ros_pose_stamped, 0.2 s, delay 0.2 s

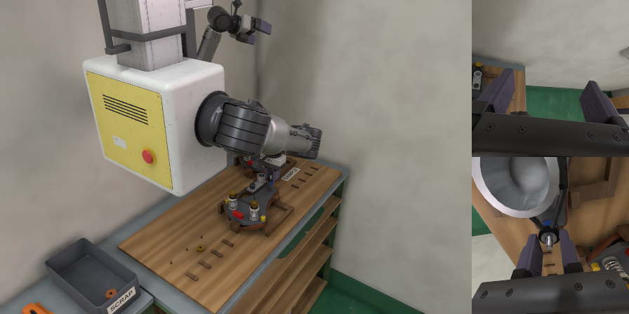R 563 5 139, 0 0 -100, -1 100 0, 27. L 624 128 691, 82 -42 -39, -20 -85 49, 94. Base. Camera -518 -653 972, 68 53 -51, 61 -79 -1
right_pose: {position: {x: 0.5625, y: 0.0053, z: 0.1391}, orientation: {x: 0.006, y: -1.000, z: -0.001, w: 0.000}}
right_gripper: {position: 0.0269}
left_pose: {position: {x: 0.6238, y: 0.1283, z: 0.6906}, orientation: {x: 0.832, y: 0.037, z: 0.481, w: 0.274}}
left_gripper: {position: 0.0940}
base: {forward: 0.0000, left: 0.0000, turn_left: 0.000}

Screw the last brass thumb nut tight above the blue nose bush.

right_pose: {position: {x: 0.5627, y: 0.0049, z: 0.1567}, orientation: {x: 0.006, y: -1.000, z: 0.000, w: 0.000}}
